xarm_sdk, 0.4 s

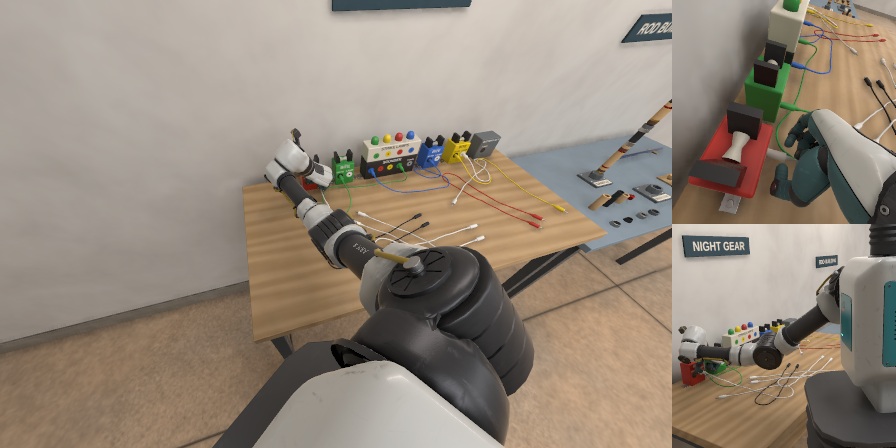R 529 -573 47, 35 -16 -92, -66 -74 -12, 13, tips 16 27 106, 17 67 108, 7 43 69, -10 41 60, -22 40 54. Base. Head -51 49. Camera 52 -66 627, 40 -51 -76, -78 -62 2
arm.set_servo_cartesian([529.4, -572.7, 47.0, -172.3, -21.7, -44.9])
arm.set_gripper_position(117)
arm.move_thumb(16.0, 26.8, 106.2)
arm.move_index(17.3, 66.9, 107.7)
arm.move_middle(6.6, 43.2, 68.8)
arm.move_ring(-10.3, 40.7, 60.4)
arm.move_little(-21.6, 39.7, 53.6)
base.move(0.0, 0.0, 0.0)
head.move(-51.4, 48.6)

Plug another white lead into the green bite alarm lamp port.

arm.set_servo_cartesian([481.6, -528.1, 70.0, -173.8, -22.4, -31.9])
arm.set_gripper_position(99)
arm.move_thumb(16.5, 28.0, 106.4)
arm.move_index(17.1, 66.5, 108.2)
arm.move_middle(6.6, 43.2, 73.8)
arm.move_ring(-10.4, 41.0, 62.9)
arm.move_little(-20.8, 39.2, 59.8)
base.move(-0.3, 0.2, 0.0)
